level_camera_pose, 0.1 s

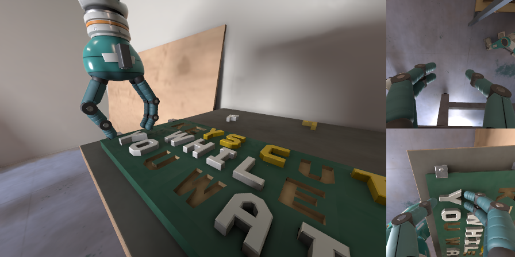R -126 84 243, 5 100 -3, 68 -1 73, 51, tips 0 -35 145, 12 33 146, -12 34 147. L -547 -22 268, 0 100 0, 70 0 -71, 56, tips 0 37 145, 12 -35 147, -12 -36 146. Base. Camera 131, 0 34 94, 100 0 0
R469521311505600497568499573051t500500500i500500500m500500500 L363495317500600500570500429056t500500500i500500500m500500500 B500500500

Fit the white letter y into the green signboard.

R469520311505600497568499573028t500511500i500488500m500488500 Li500499500
